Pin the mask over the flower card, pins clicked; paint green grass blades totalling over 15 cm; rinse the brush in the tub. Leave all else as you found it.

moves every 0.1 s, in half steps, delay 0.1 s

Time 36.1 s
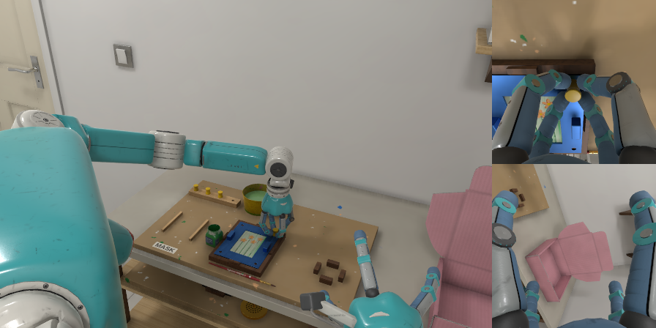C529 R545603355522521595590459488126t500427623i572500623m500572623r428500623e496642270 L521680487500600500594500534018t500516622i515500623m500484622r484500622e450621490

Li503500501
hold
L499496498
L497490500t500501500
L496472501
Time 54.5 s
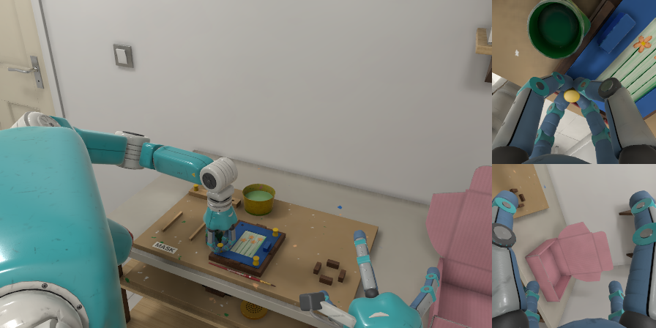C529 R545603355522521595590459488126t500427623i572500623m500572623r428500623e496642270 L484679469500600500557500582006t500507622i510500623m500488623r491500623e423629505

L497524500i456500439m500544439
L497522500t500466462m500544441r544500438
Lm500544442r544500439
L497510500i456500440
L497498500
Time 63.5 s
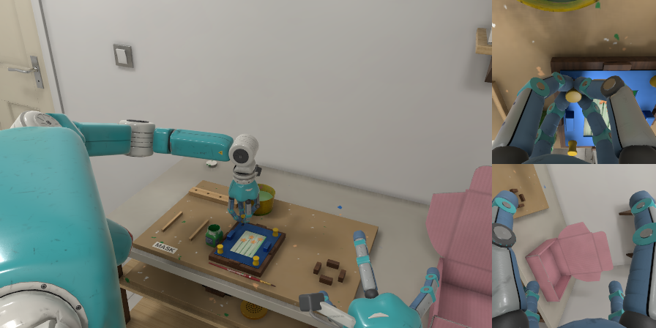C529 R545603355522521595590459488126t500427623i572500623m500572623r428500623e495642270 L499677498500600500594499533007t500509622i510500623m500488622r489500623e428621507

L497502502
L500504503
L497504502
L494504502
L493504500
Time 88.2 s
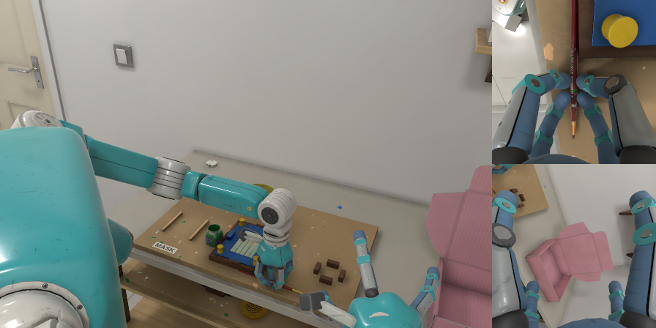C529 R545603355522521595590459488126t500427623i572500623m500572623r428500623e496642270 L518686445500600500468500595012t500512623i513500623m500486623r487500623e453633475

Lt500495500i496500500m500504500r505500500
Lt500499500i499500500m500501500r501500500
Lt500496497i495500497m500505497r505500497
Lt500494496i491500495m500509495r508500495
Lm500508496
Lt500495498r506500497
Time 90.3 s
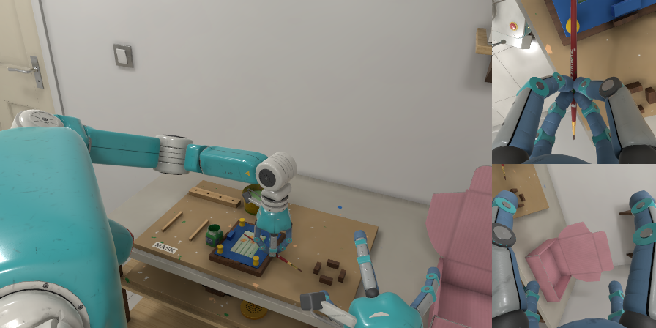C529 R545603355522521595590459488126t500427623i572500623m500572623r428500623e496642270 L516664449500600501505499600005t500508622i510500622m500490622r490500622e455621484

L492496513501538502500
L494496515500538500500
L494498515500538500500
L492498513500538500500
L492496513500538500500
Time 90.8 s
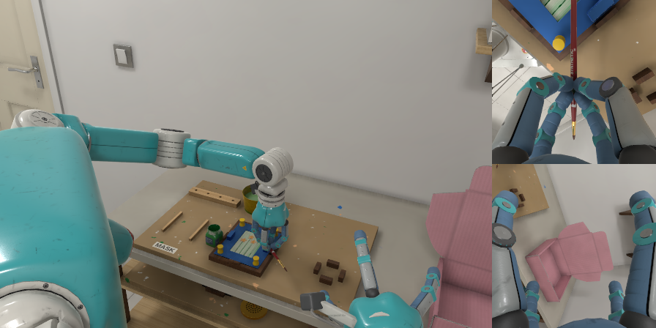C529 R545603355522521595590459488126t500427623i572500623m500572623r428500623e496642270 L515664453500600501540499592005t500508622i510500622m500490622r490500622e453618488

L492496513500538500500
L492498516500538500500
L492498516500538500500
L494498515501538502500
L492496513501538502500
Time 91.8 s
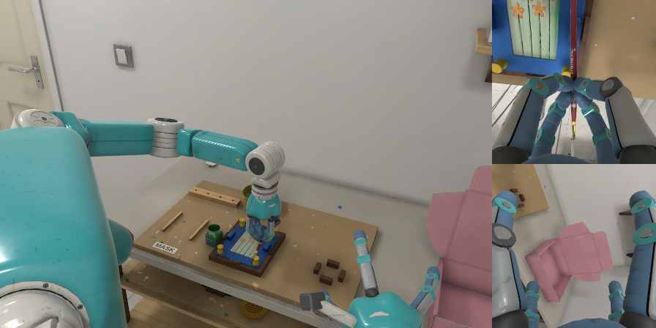C529 R545603355522521595590459488126t500427623i572500623m500572623r428500623e496642270 L511664461500600502592499539005t500508622i510500622m500490622r490500622e448614496

L492498513500538500500
L492498513500538500500
L492498513500538500500
L491496514500538500500
L492496516500538500500
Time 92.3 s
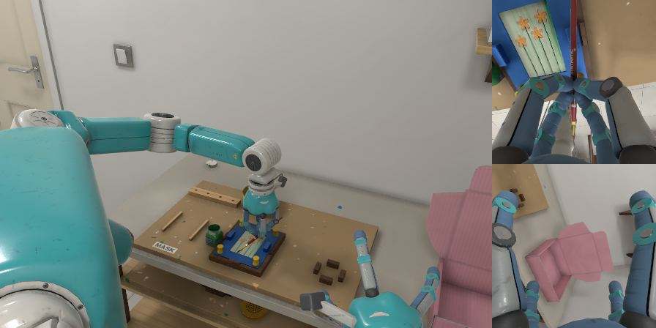C529 R545603355522521595590459488126t500427623i572500623m500572623r428500623e496642270 L509664465501600501600499508005t500508622i510500622m500490622r490500622e446612498

L494498515500538500500
L492498513500538500500
L492496513500538500500
L492496513500538500500
L494498515501538502500
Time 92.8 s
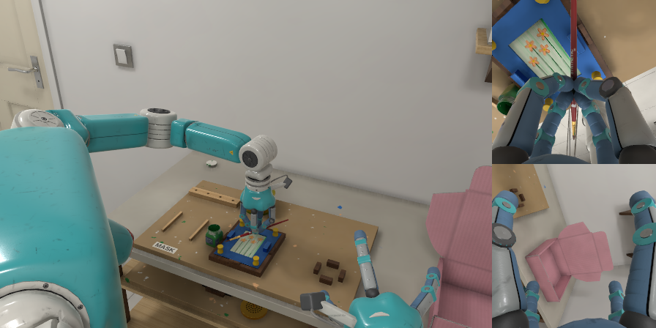C529 R545603355522521595590459488126t500427623i572500623m500572623r428500623e496642270 L508664469501600501596499472005t500508622i510500622m500490622r490500622e443611501

L492498516501538502500i493501496m500506497r505501497
L494496515500538500500
L492496513500538500500
L491498514500538500500
L492500513500538500500
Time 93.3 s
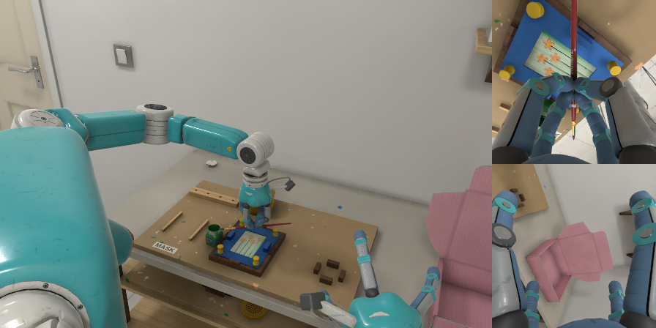C529 R545603355522521595590459488126t500427623i572500623m500572623r428500623e496642270 L506664473501600501580500440005t500508622i509500622m500490622r490500622e441609503

L494502515500538500500
L492504516500538500500
L491510514498538501500
L492516513498538501500
L494528512500534500500
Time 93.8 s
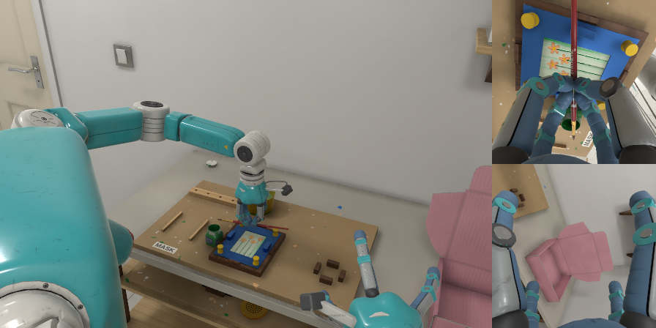C529 R545603355522521595590459488126t500427623i572500623m500572623r428500623e496642270 L504665477501600500554500416005t500508622i509500622m500490622r490500622e438608505

L494540512500528500500
L495544506500518500500
L497540502502508499500
L499528498
L499514498
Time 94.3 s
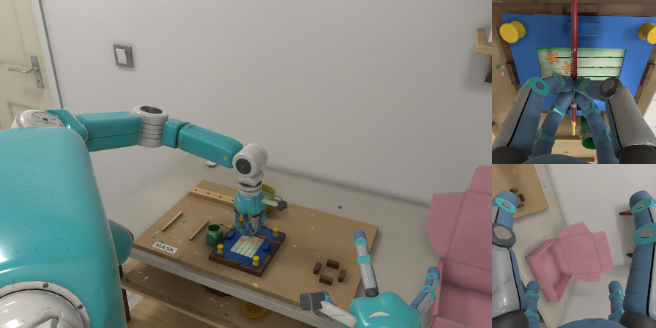C529 R545603355522521595590459488126t500427623i572500623m500572623r428500623e496642270 L503676479501600500535500406005t500508622i509500622m500490622r490500622e437612505

L499504498500500500500e498512497
hold
hold
Lt500498499i495501497m500504498r504501499
Lt500499499i498500499m500501499r501500499
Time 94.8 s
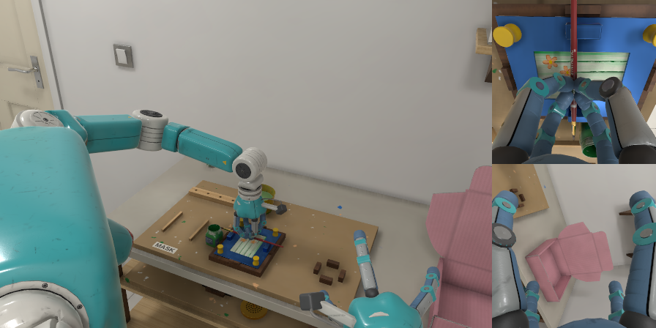C529 R545603355522521595590459488126t500427623i572500623m500572623r428500623e496642270 L503677479501600500534500406004t500508622i509500622m500490622r490500622e437614505

Lt500501500i501500500m500499500r499500500
Lt500502500i502500500m500498500r498500500
Lt500504500i504500500m500497500r496500500
Lt500504500i504500500m500496500r496500500
Lt500504500i504500500r496500500
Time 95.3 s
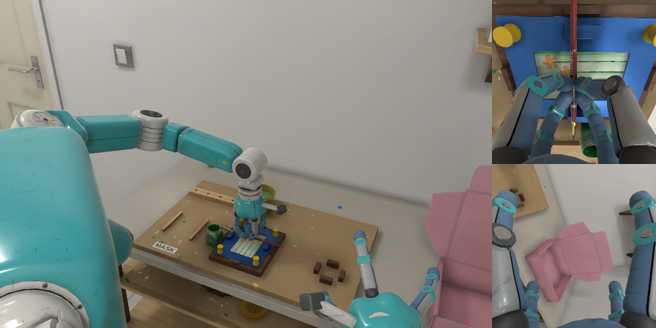C529 R545603355522521595590459488126t500427623i572500623m500572623r428500623e496642270 L503678479501600500534500406008t500510622i511500622m500489622r489500622e437614505

Li503500500m500496500
L500498500r499500500
L511498494501500502500t500501501i501500501m500500501r500500501
L520498490t500502501m500500501r500500501
L516496491i501500501r499500501
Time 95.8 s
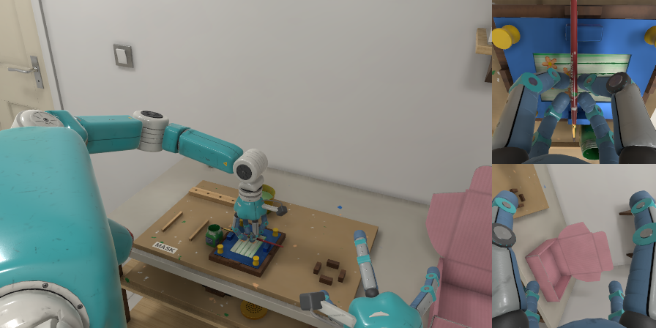C529 R545603355522521595590459488126t500427623i572500623m500572623r428500623e496642270 L505678478500600500534500406017t500514622i515500622m500484622r485500622e439614503

hold
hold
hold
Lt500496500i496500500m500503500r503500500
Lm500504500r504500500
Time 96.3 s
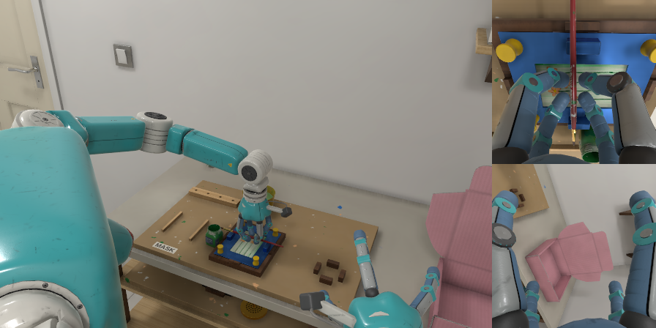C529 R545603355522521595590459488126t500427623i572500623m500572623r428500623e496642270 L506678478500600500534500406018t500516623i516500623m500484623r484500623e440614502

Lt500496500i495500500r505500500
Lt500495500i495500500m500504500r505500500
Lt500499499i498500499m500502499r502500499
Lt500496497i493500496m500507496r506500496
Lt500495497i491500495m500508495r508500495
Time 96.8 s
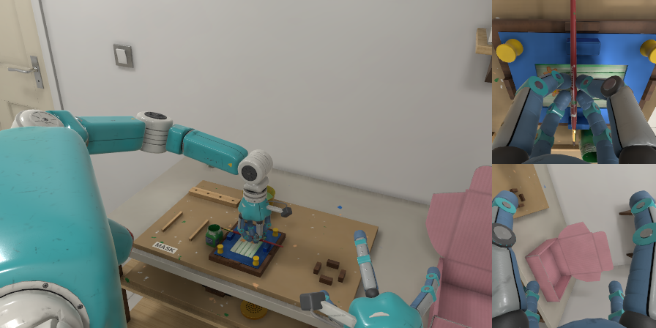C529 R545603355522521595590459488126t500427623i572500623m500572623r428500623e496642270 L506678478500600500534500406011t500511624i512500624m500487623r488500624e440614502

L500492500i492500496m500507496
L500484500t500496498i493500496m500506497
L499464498498502497500r506500497
L496446498494502492500
L493436498488502484500
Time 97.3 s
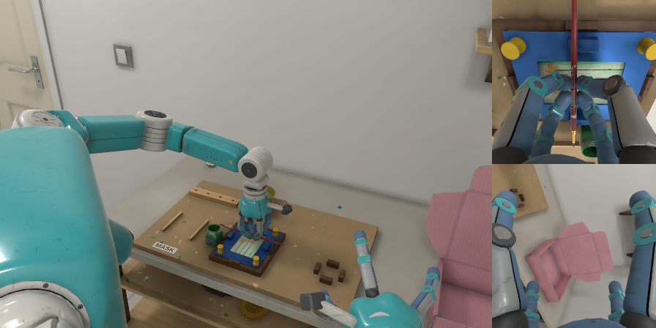C529 R545603355522521595590459488126t500427623i572500623m500572623r428500623e496642270 L506675478501600500534499406009t500511622i511500622m500488622r489500622e439613503

L492438496484502475500
L488448497480502470500
L486458498477502470500
L486464501477502470500
L484466502478502471500
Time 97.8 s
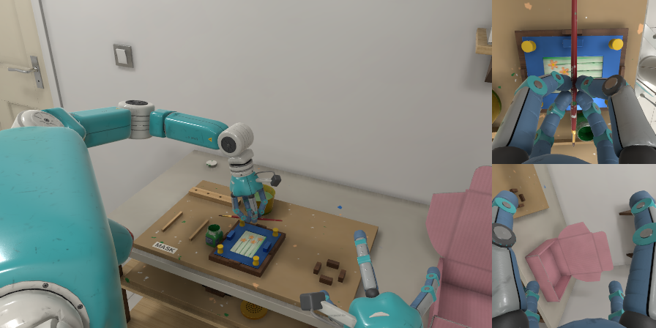C529 R545603355522521595590459488126t500427623i572500623m500572623r428500623e496642270 L505661477523596485529478407009t500511622i511500622m500488622r489500622e426609512

L482468503478502471500
L481470504477502470500
L479472508477502470500
L477474510477500470500
L477476510478500471500
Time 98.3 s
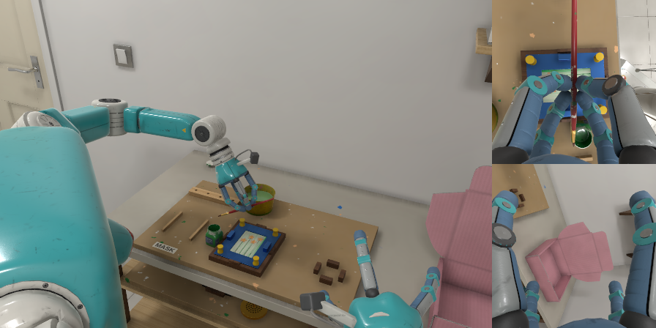C529 R545603355522521595590459488126t500427623i572500623m500572623r428500623e496642270 L500651478550579464517451415009t500511622i511500622m500488622r489500622e403611517

L477478510478500471500
L477480512477500470500
L474482515476498471500
L474484515477498472500
L474486515477498472500
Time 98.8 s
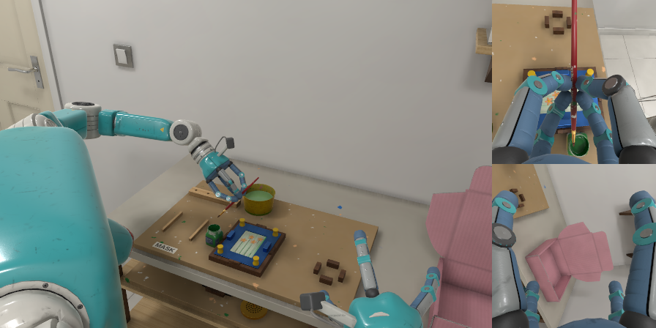C529 R545603355522521595590459488126t500427623i572500623m500572623r428500623e496642270 L495646480567556451502433426009t500511622i511500622m500488622r489500622e388614517

L474490515477498472500
L474496515478498474500
L478504511483498478500
L486510508488500484500
L494508505494500492500
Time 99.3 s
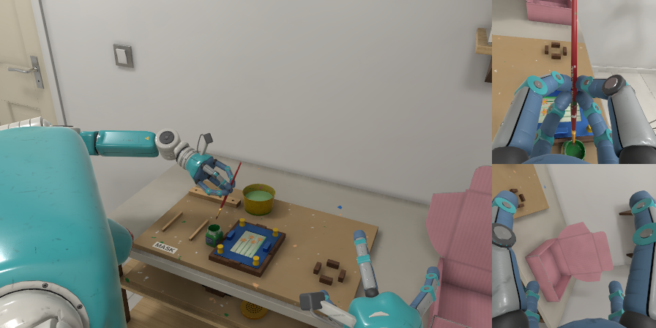C529 R545603355522521595590459488126t500427623i572500623m500572623r428500623e496642270 L489644484578528444486421440009t500511622i511500622m500488622r489500622e375628509

hold
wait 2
L499498498
L499500498
L494514495
L490528493
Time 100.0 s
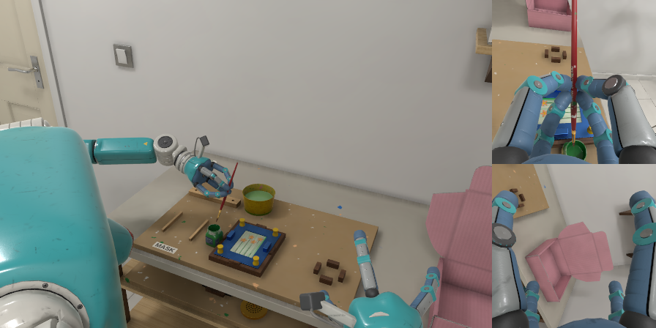C529 R545603355522521595590459488126t500427623i572500623m500572623r428500623e496642270 L488645484579524444483420442009t500511622i511500622m500488622r489500622e374632507

L486538495
L486540498
L486536498
L487532500
L492518499
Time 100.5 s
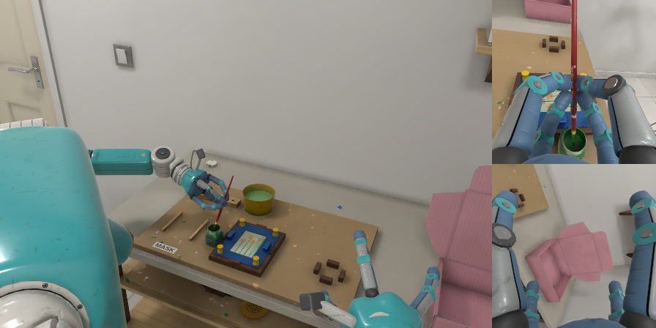C529 R545603355522521595590459488126t500427623i572500623m500572623r428500623e496642270 L485655483579524444483420442009t500511622i511500622m500488622r489500622e371637503

L499500498
L507476500
L513456500498500501500
L520446500494496502500
L528450497490494503500
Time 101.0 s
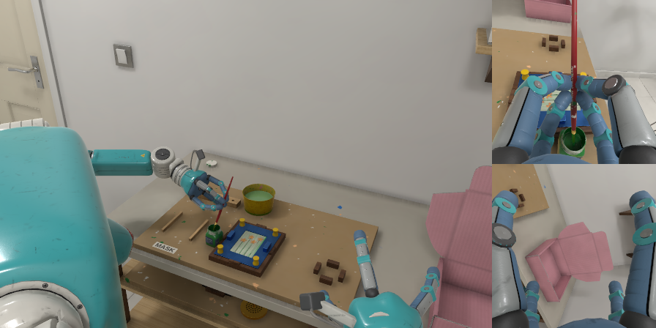C529 R545603355522521595590459488126t500427623i572500623m500572623r428500623e496642270 L485653483579524444484420443009t500511622i511500622m500488622r489500622e372637504

L535472494483490508500
L541494492476484511500
L541508492471482512500
L538514491470482510500
L534530489474484509500
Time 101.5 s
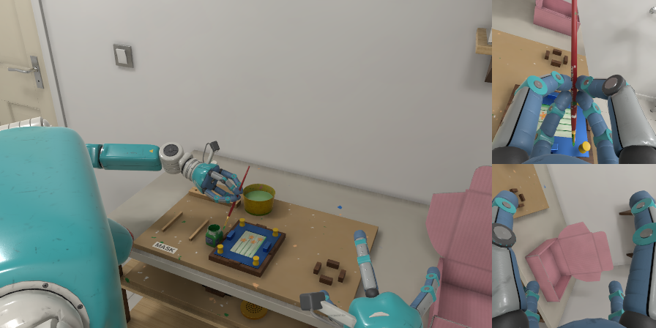C529 R545603355522521595590459488126t500427623i572500623m500572623r428500623e496642270 L495648482583520449496410457009t500511622i511500622m500488622r489500622e379635507

L527548492479486508500
L515552494486492505500
L505550496
L500536500
L500520503
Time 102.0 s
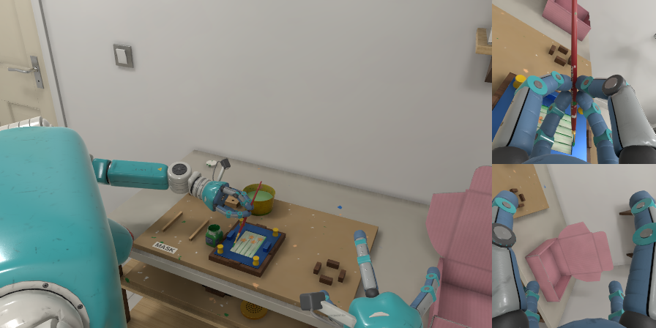C529 R545603355522521595590459488126t500427623i572500623m500572623r428500623e496642270 L501660481587517454505404473009t500511622i511500622m500488622r489500622e384643501

L504508509
L508502517
L508498521
L508498524
L509498526t500496498m500505498r507501497
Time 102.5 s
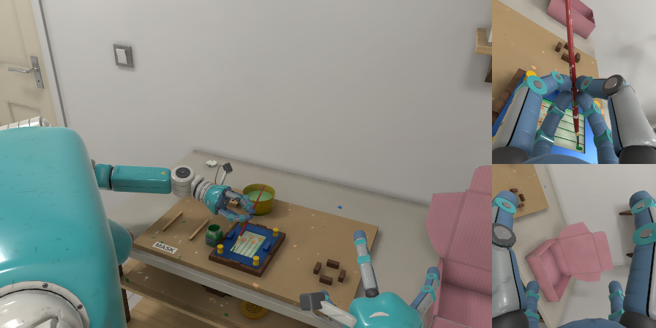C529 R545603355522521595590459488126t500427623i572500623m500572623r428500623e496642270 L503663484587517454505404472008t500511622i511500622m500489622r489500622e386645500

L510496523
L506488515
L501482502
L492486466
L486496438
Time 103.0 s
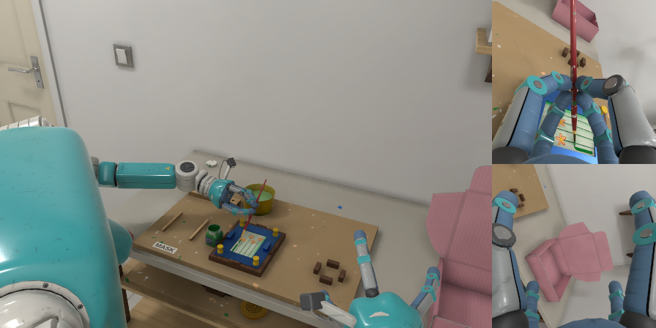C529 R545603355522521595590459488126t500427623i572500623m500572623r428500623e496642270 L505661489587517454505404472009t500511622i511500622m500489622r489500623e388644501

L490506453
L496510485
L504508509
L510502520
L512500523
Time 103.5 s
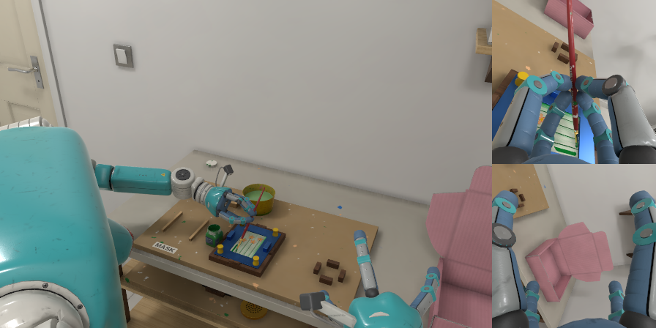C529 R545603355522521595590459488126t500427623i572500623m500572623r428500623e496642270 L504663481587517454505404472008t500511622i511500622m500489622r489500623e386645500

L512500526
L513498528
L512496526
L508488517
L503478508
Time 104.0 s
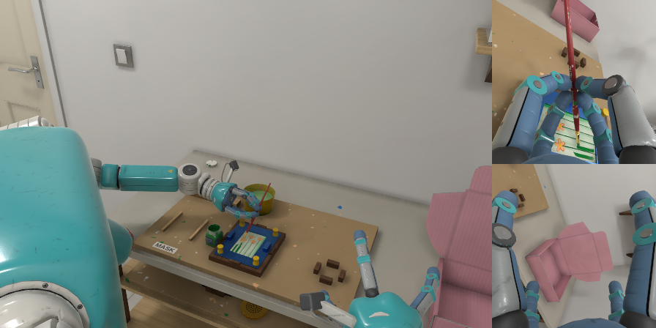C529 R545603355522521595590459488126t500427623i572500623m500572623r428500623e496642270 L507663488587517454505404473008t500510622i511500622m500489622r489500623e390646500

L500462500i493501497r508501496
L494448499502500499500
L479438496509506496500e478456531
L464436492520512493500e468452531
L452452489526516491500e460466517
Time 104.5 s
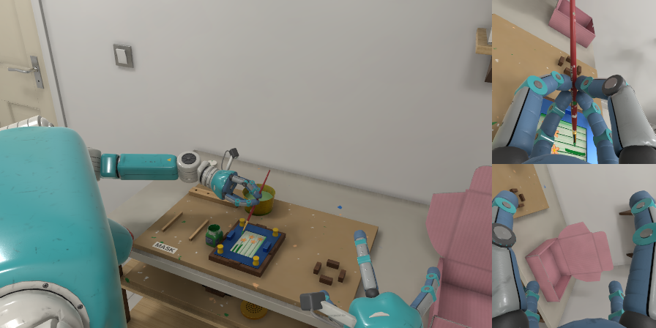C529 R545603355522521595590459488126t500427623i572500623m500572623r428500623e496642270 L506653488587518453503405469008t500510622i511500623m500489622r489500623e388639505

L445472487527516490500
L442484486527516490500
L445490487526516488500
L454496489520514490500
L467502492512510493500
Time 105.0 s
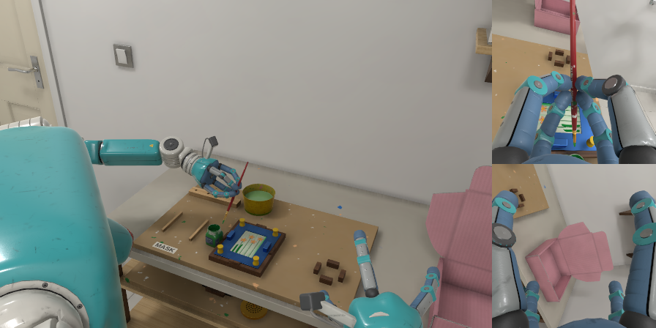C529 R545603355522521595590459488126t500427623i572500623m500572623r428500623e495642270 L492646485581523446488416447008t500510622i511500623m500489622r489500623e377632507

L482502496508506497500
hold
hold
hold
L497514500500500497500
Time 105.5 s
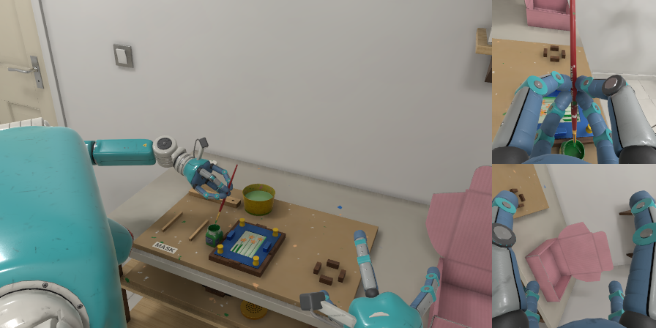C529 R545603355522521595590459488126t500427623i572500623m500572623r428500623e495642270 L487646484579524444483420443008t500510622i511500623m500489622r489500623e373632506

L496528498
L492536499502500499500
L489536498
L487534500
L489528498
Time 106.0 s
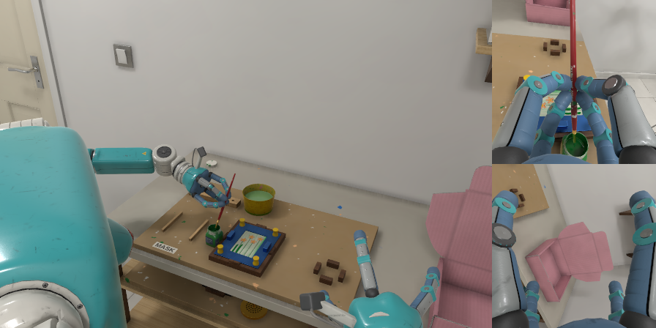C529 R545603355522521595590459488126t500427623i572500623m500572623r428500623e495642270 L486654484579523444482421442008t500510622i511500623m500489622r489500623e372637503

L494514499
L499500498
L506476501
L513456500
L523446498496498501500
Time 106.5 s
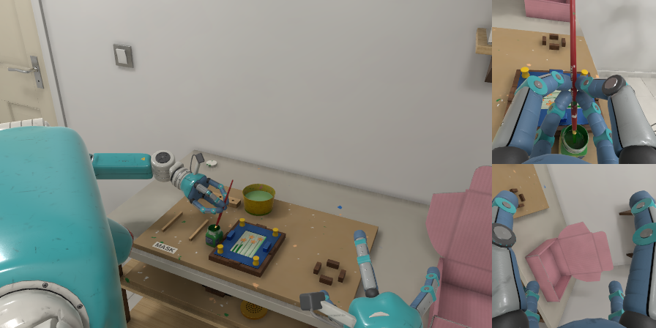C529 R545603355522521595590459488126t500427623i572500623m500572623r428500623e495642270 L485656483579523444482420442008t500510622i511500623m500489622r489500623e372639502

L531450494489494506500
L543472490482488509500
L552494486476484511500
L554506485471482512500
L551512484470482510500
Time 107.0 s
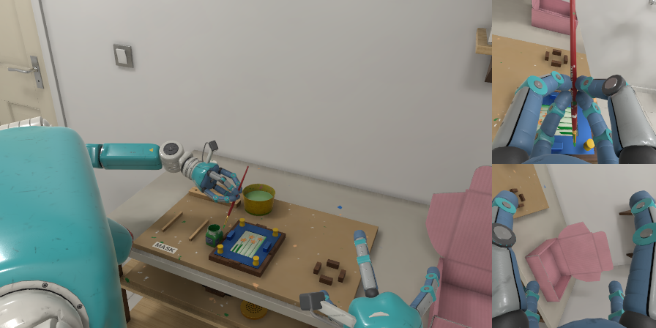C529 R545603355522521595590459488126t500427623i572500623m500572623r428500623e495642270 L495648482582521447491413452008t500510622i511500623m500489622r489500623e379635507

L544530485474484509500
L533548488480486507500
L520554493488492504500
L506550495
L500536500
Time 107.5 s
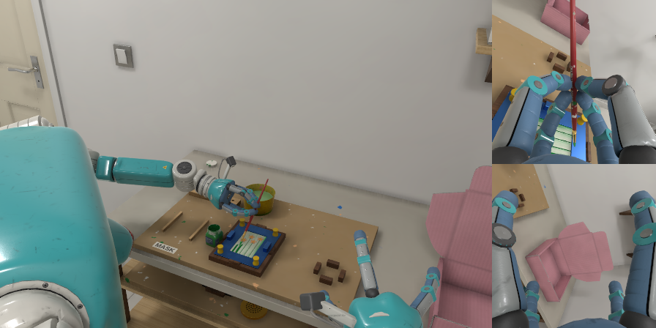C529 R545603355522521595590459488126t500427623i572500623m500572623r428500623e495642270 L506659479587517454503404471008t500510622i511500623m500489622r489500623e388644501

L500520503500498500500
L503508510
L506502518500500500500
L510498523
L511498524
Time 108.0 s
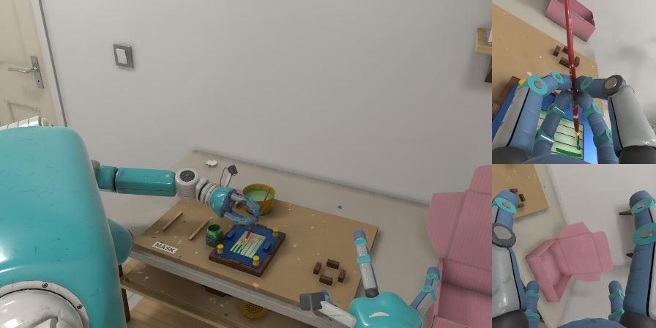C529 R545603355522521595590459488126t500427623i572500623m500572623r428500623e495642270 L507663481588517455503404471008t500510622i512500623m500489622r489500623e389646499

L511498524
L510498523
L506490515
L501482502
L492484466
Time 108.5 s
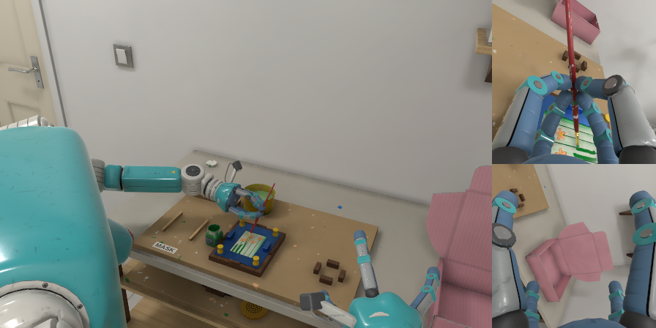C529 R545603355522521595590459488126t500427623i572500623m500572623r428500623e495642270 L510663487588517455503404472008t500510622i511500623m500489622r489500623e392646500

L486494438
L488506451
L495512484
L504508509
L510502520
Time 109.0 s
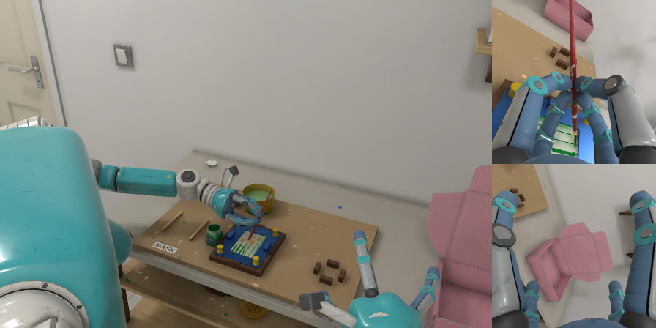C529 R545603355522521595590459488126t500427623i572500623m500572623r428500623e495642270 L508663478588517455503404471008t500510622i511500623m500489622r489500623e390646499

L512498523
L512498526
L513498528
L512498526
L508490517
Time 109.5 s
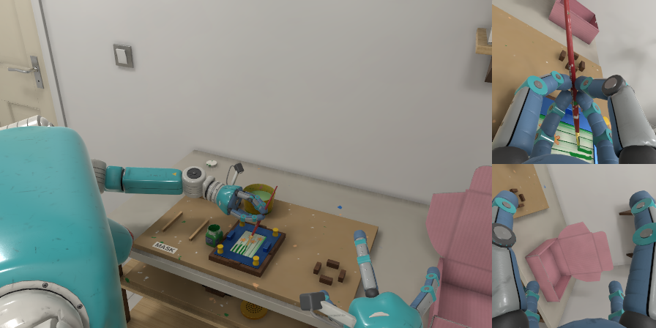C529 R545603355522521595590459488126t500427623i572500623m500572623r428500623e495642270 L512663485588517455503404471008t500510622i511500623m500489622r489500623e394647499

L503478508
L498460501
L494446499504502499500
L478438497510506497500
L456436495518512494500
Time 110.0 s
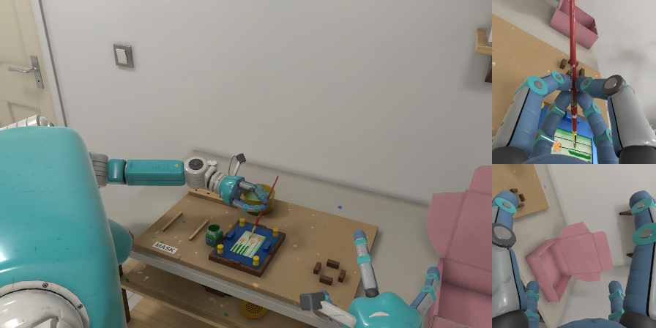C529 R545603355522521595590459488126t500427623i572500623m500572623r428500623e495642270 L512656487587517455503405470008t500510622i511500623m500489622r489500623e394642503

L441454495523516490500
L434474492527518490500
L431486492529516488500
L434490492526516488500e444486499
L445496494520514490500
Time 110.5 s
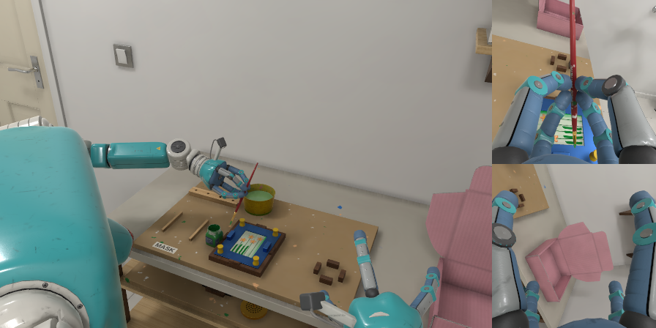C529 R545603355522521595590459488126t500427623i572500623m500572623r428500623e495642270 L497646485582522447491414450008t500510622i511500623m500489622r489500623e381635507

L462500496514510492500
L480502497t500498499i492501496m501505498
L493500498502502499500
hold
hold
